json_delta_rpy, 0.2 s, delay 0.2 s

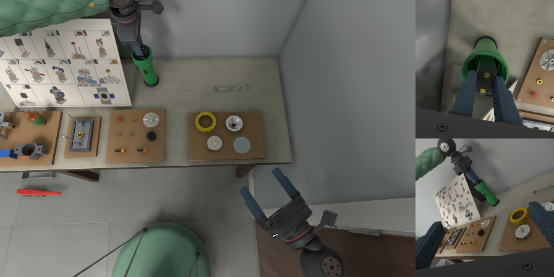R 411 -340 237, 82 57 -7, 49 -76 -43, 110. L 818 28 191, 2 1 -100, -100 -8 -2, 22. Camera 332 -200 789, 31 -1 -95, 5 -100 2

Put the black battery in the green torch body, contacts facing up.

{"left": {"position": {"x": 0.1, "y": 0.5, "z": -13.2}, "grip": 0.15}}
